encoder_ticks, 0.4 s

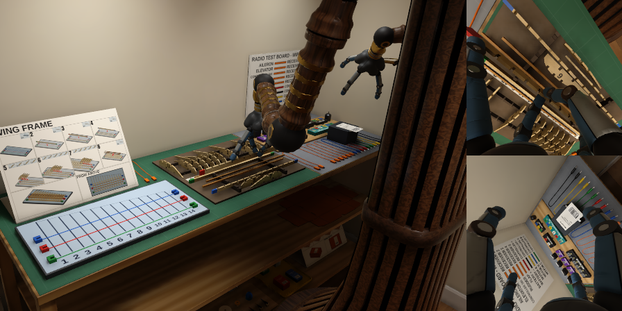R joints 105 81 -119 135 21 -70 -42, 485 -592 1092, 49 -41 -77, 11 90 -41, 195, tips 0 -110 179, 109 0 179, 0 109 179, -109 0 179. L joints 6 13 -42 93 9 -102 37, 551 -17 847, 1 -1 -100, -100 0 -1, 0, tips 0 10 178, 138 0 164, 0 -9 178, -138 0 164. Torso joints 536. Base. Camera -478 1077 1483, 67 -62 -40, -66 -75 5
3248,2972,691,3588,2285,1246,1567,195,0,-110,179,109,0,179,0,109,179,-109,0,179,2121,2194,1571,3104,2147,893,2464,0,0,10,178,138,0,164,0,-9,178,-138,0,164,536,0,0,2048

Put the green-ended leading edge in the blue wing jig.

3246,2971,692,3586,2286,1245,1567,195,0,-110,179,109,0,179,0,109,179,-109,0,179,2130,2131,1567,3129,2104,910,2454,0,0,-20,155,131,0,169,0,32,142,-131,0,169,536,0,0,2048
